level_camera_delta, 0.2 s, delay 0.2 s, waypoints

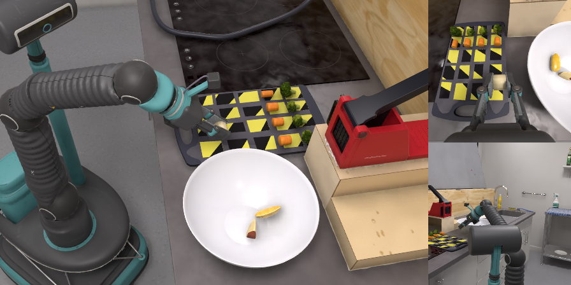R 55 707 616, 72 68 15, 20 1 -98, 23. Camera 1708, 4 78 63, 100 -6 0

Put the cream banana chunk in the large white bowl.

R514458441500527503499
